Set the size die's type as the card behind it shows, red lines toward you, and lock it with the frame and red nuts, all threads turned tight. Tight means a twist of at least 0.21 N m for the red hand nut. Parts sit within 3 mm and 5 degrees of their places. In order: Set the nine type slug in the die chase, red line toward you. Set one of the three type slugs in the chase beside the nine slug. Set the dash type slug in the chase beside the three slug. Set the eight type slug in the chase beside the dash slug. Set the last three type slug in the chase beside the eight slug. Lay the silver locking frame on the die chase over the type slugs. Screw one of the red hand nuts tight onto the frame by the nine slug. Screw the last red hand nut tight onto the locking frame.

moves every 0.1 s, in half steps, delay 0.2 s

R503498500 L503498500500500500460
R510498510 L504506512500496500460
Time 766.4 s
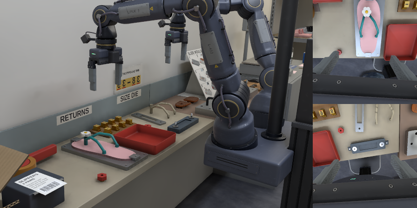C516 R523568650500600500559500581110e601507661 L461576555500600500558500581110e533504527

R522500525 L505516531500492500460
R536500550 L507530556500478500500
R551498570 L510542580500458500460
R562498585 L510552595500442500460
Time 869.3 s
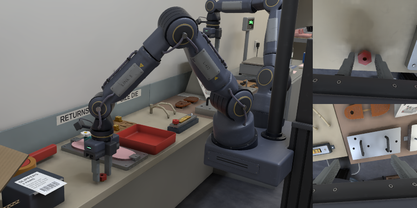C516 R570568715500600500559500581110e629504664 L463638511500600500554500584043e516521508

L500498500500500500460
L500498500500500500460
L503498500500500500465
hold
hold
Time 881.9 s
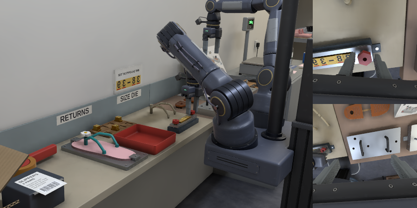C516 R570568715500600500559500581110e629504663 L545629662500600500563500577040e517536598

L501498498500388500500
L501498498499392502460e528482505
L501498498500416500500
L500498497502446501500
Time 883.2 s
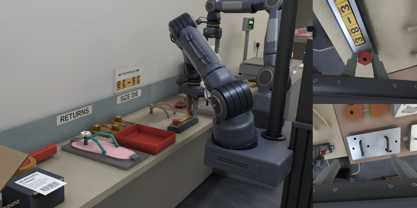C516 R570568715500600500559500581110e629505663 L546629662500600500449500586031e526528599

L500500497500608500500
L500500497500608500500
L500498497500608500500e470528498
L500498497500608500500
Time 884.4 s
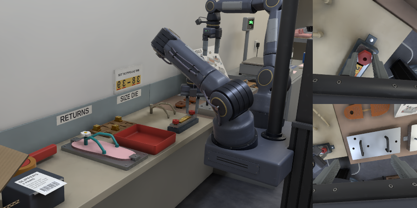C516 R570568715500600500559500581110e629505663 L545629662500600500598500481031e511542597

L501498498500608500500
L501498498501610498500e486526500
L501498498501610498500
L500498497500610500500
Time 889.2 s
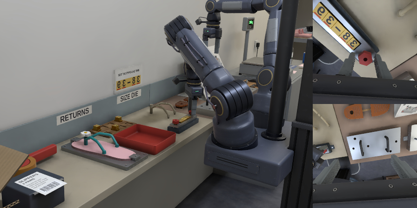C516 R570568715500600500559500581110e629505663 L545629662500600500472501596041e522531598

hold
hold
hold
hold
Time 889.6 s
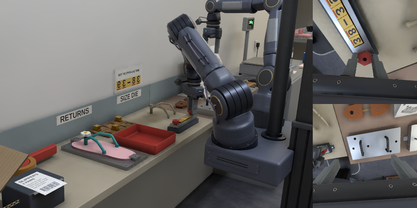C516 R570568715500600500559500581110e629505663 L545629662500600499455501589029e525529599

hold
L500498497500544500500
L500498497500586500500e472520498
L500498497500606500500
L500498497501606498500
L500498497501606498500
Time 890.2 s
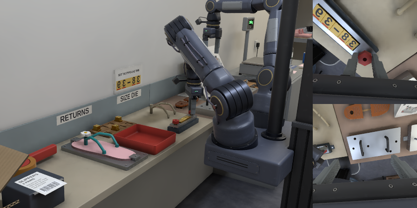C516 R570568715500600500559500581110e629504663 L545629662500600499502501600029e521532598

L500498497500606500500e472528498
L500498497500608500500
L500498497500608500500
L500498497500608500500e477526498
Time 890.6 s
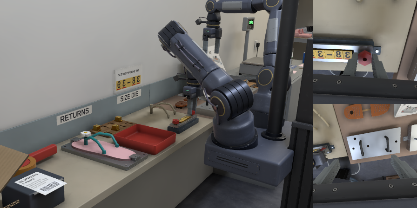C516 R570568715500600500559500581110e629505663 L545629662500600500570500571029e516537598

L501498496500606500500
L501498496501608498500
L500498497500606500500e481528499
L500498497500608500500
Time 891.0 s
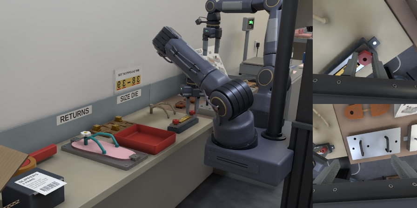C516 R570568715500600500559500581110e629504663 L545629662500600500600500502029e512542598

L500498497498606499500
L500498497498608499500
L500498497500606500500e482526497
L500498497501606498500
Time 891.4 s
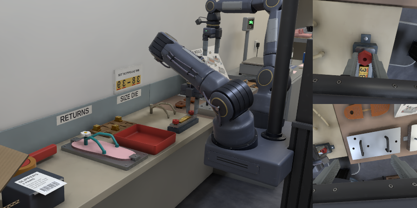C516 R570568715500600500559500581110e629505663 L545629662500600500579500439029e509546597

L500498497498606499500
L500498497498608499500e490522500
L500498497500606500500
L500498497500606500500e490524500
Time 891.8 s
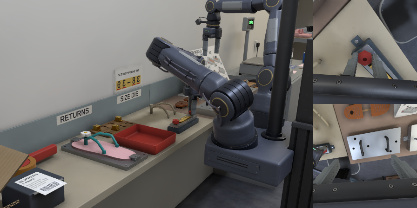C516 R570568715500600500559500581110e629505663 L545629662500600500515500401029e506550597

L500498497498606499500
L500498497498608499500
L500498497500606500500e492522501
L500498497500606500500
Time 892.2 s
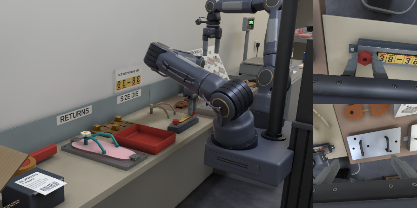C516 R570568715500600500559500581110e629505663 L545630662500600500442500419029e504555597

L500498497500606500500
L500498497500606500500e496518502
L500498497500600500511
L500498497500562500500
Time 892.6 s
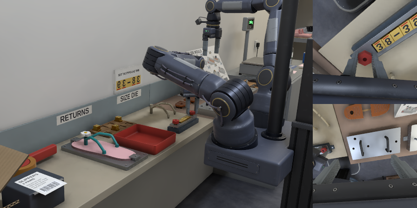C516 R570568715500600500559500581110e629504663 L545630662500600500400500491029e503560597

L500498497500526500500
hold
L501498498500500500500
hold
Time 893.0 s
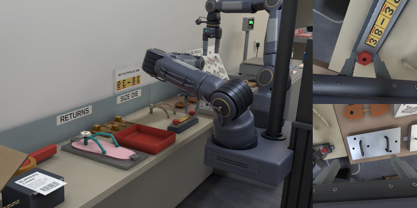C516 R570568715500600500559500581110e629505663 L545630662500600500402500519040e502561597

L502500497500494500500
L502500497500456500500e502498501
L500498497500416500500
L500498497500396500500e504486501
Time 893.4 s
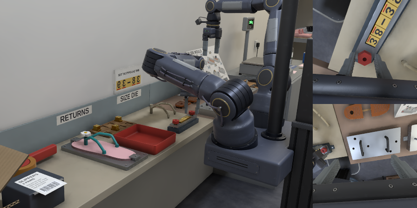C516 R570568715500600500559500581110e629505663 L545630662500600500401500514040e502561598

L501498498500390500500
L502498497500390500500e506486502
L501498498500388500500
L501498498500390500500e507484500
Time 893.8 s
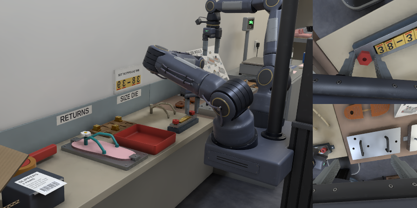C516 R570568715500600500559500581110e629504663 L545630662500600500424500436040e504557597

L500498497499390502500
L500498497499390502500e508480499
L501498498502390501500
L501500498502390501500e508480499
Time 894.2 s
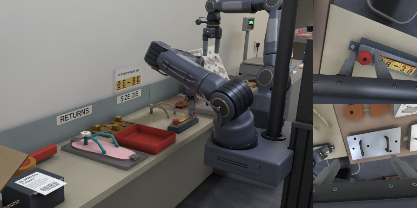C516 R570568715500600500559500581110e629505663 L545630662500600499482499402040e505554597

L501498496500388500500
L500498497500388500500e510482500
L501498498500388500500
L501498498500390500500
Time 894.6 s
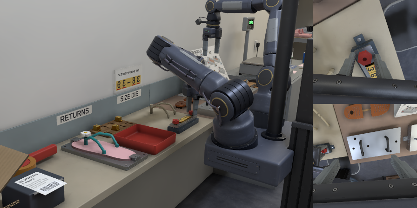C516 R570568715500600500559500581110e629505663 L545630662500600500558500418040e507549597

L500498497500388500500e513478502
L500498497500390500500
L501500496500392500500
L502498497500388500500e519478501
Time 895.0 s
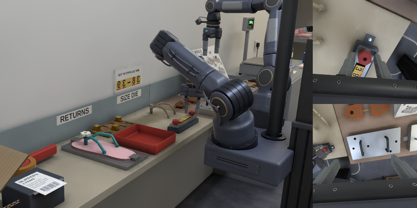C516 R570568715500600500559500581110e629505663 L545629662500600500599500484040e510544597

L501498498500388500500
L501498498500390500500
L500498497500390500500e520476502
L501498498500390500500
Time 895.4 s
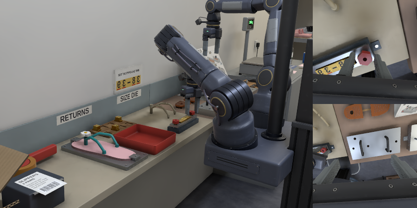C516 R570568715500600500559500581110e629505663 L545630662500600500581500559040e514539598

L500498497500388500500e522480503
L501498498502390501500
L501500496500396500460
L500498497500420500500
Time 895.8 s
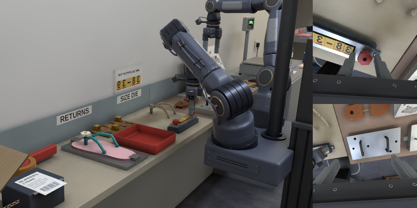C516 R570568715500600500559500581110e629505663 L545630662500600500514500599040e519534598

L500498497500446500500e510494502
L501498498500474500500
hold
hold
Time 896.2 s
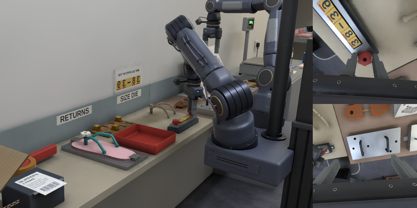C516 R570568715500600500559500581110e629505663 L545630662500600500464500593031e523531598

hold
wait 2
L501498498500546500500
L501498498500590500500
L502498497500614500500e468526497
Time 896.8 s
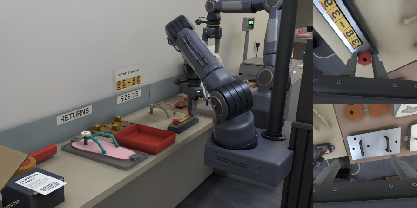C516 R570568715500600500559500581110e629505663 L545630662500600500464500593031e523531598

L502498497500614500500
L502498497500614500500
L502498497500616500500e472530498
L502498497498614499500
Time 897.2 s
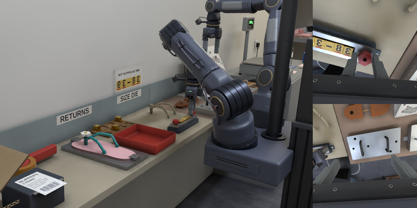C516 R570568715500600500559500581110e629505663 L545630662500600500542500591031e518535598

L501498496498614499500
L501498496498616499500
L501498496501612498500e477528498
L501498496501614498500
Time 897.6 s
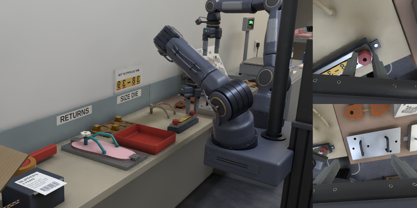C516 R570568715500600500559500581110e629505663 L545630662500600500598500522031e513541598

L501498496498614499500e478532500
L501498496498614499500
L501498496498614499500
L501498496500614500500e486526500
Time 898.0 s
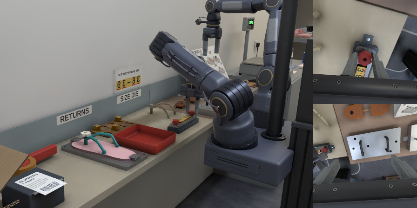C516 R570568715500600500559500581110e629505663 L546630662500600500583500444031e508547597

L500498497500616500500
L500498497498614499500
L500498497498614499500e487528501
L500498497500614500500
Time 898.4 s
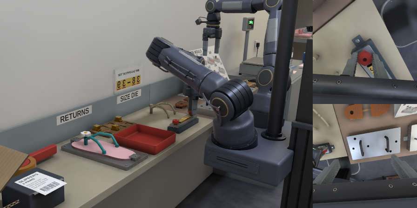C516 R570568715500600500559500581110e629505663 L546630662500600500516500401031e506551597

L500498497500612500500
L500498497500612500500e492524501
L500498497500616500500
L500498497500614500500
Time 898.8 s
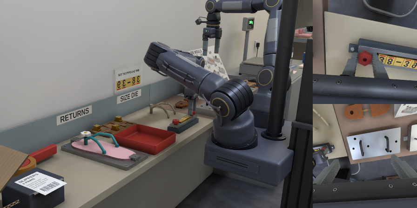C516 R570568715500600500559500581110e629504663 L546630662500600500439500421031e504556597

L500498497500614500500e494520501
L500498497500614500500
L500498497500604500510
L501498498500566500500e496514499
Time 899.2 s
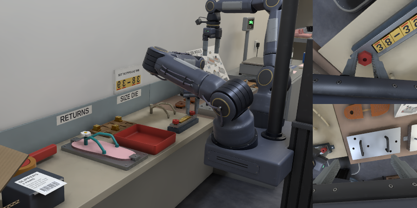C516 R570568715500600500559500581110e629505663 L545630662500600500402500481031e503559597

L501498498500528500500
hold
L501498498500492500500
L501498498500454500500
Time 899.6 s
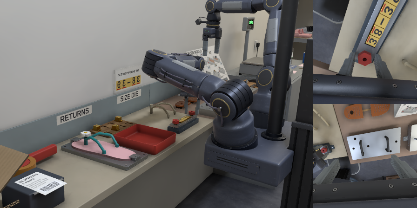C516 R570568715500600500559500581110e629505663 L545630662500600500402500521041e502562598

L500498497500414500500
L500498497500392500500e504486501
L501500496500388500500
L501500498500390500500e506486502
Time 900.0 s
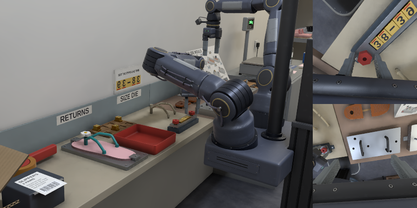C516 R570568715500600500559500581110e629505663 L545630662500600499402500481041e503560598

L501498498500388500500
L501498498502390501500e506484499
L501498496502388501500
L500498497500390500500
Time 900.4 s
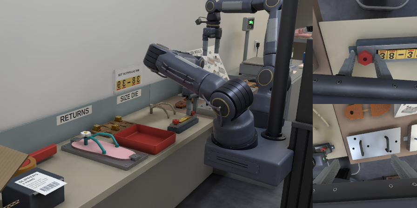C516 R570568715500600500559500581110e629505663 L545630662500600500454500411041e504555597

L500498497500388500500e509482501
L501498498500388500500
L501498498500390500500
L500498497500390500500e512480501
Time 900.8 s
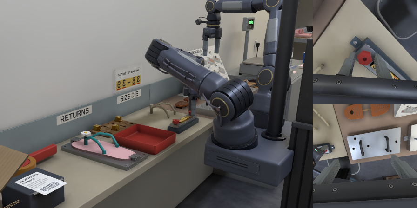C516 R570568715500600500559500581110e629505663 L545630662500600500523500403041e506552597

L500498497500388500500
L500498497500390500500
L501498498500390500500e513480502
L501498498500388500500
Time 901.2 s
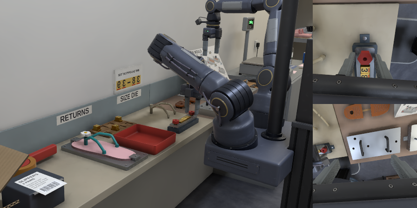C516 R570568715500600500559500581110e629505663 L545630662500600500590500456041e509546597

L500500497500390500500
L501500496500388500500e518478503
L502498497500386500500
L501498498500386500500
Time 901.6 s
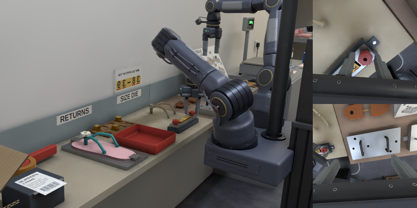C516 R570568715500600500559500581110e629505663 L545630662500600500597500524041e512542598

L500498497500388500500e520478502
L500498497500390500500
L500498497500390500500
L501498498502390501500e525478503
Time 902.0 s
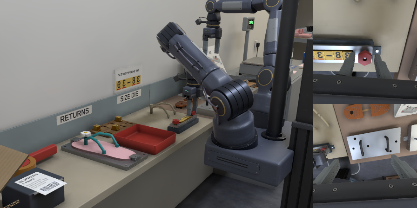C516 R570568715500600500559500581110e629505663 L545630662500600499540500592041e517536598

L501498498500394500460
L500498497500418500500
L500498497500448500500
L501500496500474500500
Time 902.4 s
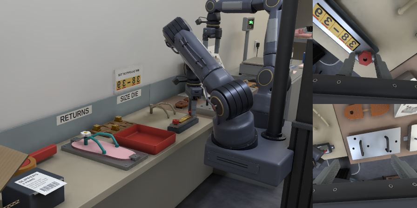C516 R570568715500600500559500581110e629505663 L545630662500600500470500595041e522531598

hold
hold
hold
hold
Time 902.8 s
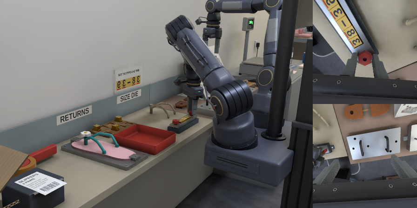C516 R570568715500600500559500581110e629505663 L545630662500600500459500591031e523531599

hold
L501500498500542500500
L501500498500586500500e474522499
L501500498500604500500
L500500497500606500500
L501500496500604500500e472526498
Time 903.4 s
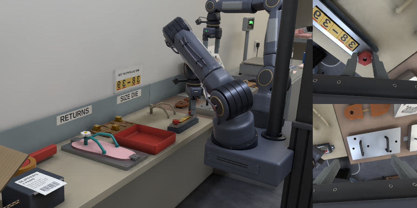C516 R570568715500600500559500581110e629505663 L545630662500600500496500600031e521532598

L501500496500604500500
L501500496501606498500
L501500496501608498500e477528498
L501500496500606500500
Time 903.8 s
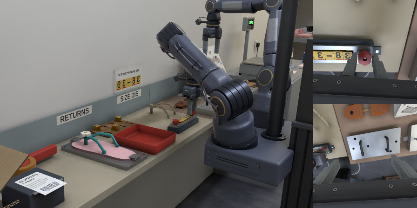C516 R570568715500600500559500581110e629505663 L545630662500600500572500569031e515538598

L501500496500604500500e478530500
L501500496498606499500
L501500496498606499500
L501500496500606500500
